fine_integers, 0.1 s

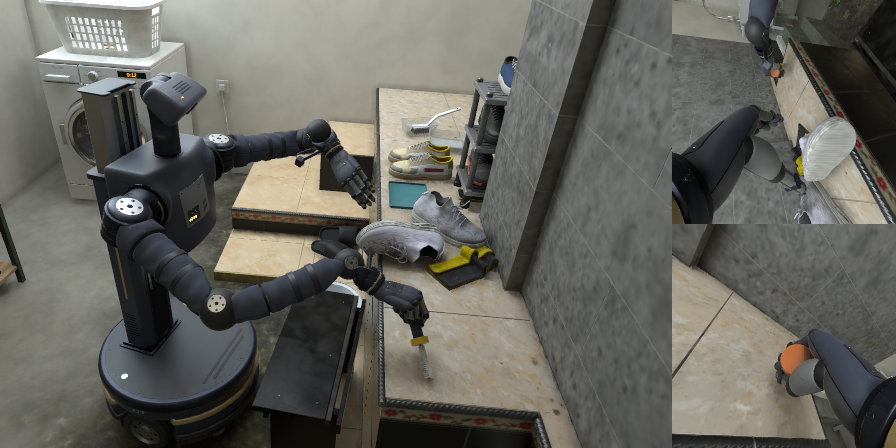R 789 -140 734, 41 -6 -91, 91 1 41, 0, tips 15 42 122, 23 53 124, 6 49 120, -10 43 56, -22 42 50. L 553 199 870, 62 29 -73, -42 91 1, 96, tips 15 12 123, 21 -106 124, 4 -107 125, -12 -107 122, -27 -101 104. Base. Camera 827 -1069 1564, -22 82 -53, 95 30 6
78949,-13979,73354,19614,19601,3647,0,1528,4220,12167,2293,5318,12363,648,4893,12032,-1002,4299,5567,-2184,4163,5039,55308,19885,87002,-5086,23483,2125,9600,1473,1173,12315,2116,-10579,12419,378,-10671,12514,-1230,-10668,12170,-2714,-10098,10401,0,0,0

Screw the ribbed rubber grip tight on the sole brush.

78402,-13996,72696,18256,20945,1519,23,1507,5007,11920,2213,4901,12221,544,4303,11671,-983,4247,5607,-2109,4084,5098,55300,19889,87006,-5086,23484,2123,9600,1465,1179,12323,2109,-10637,12390,399,-10651,12493,-1237,-10671,12166,-2760,-10444,10233,-8,0,-2
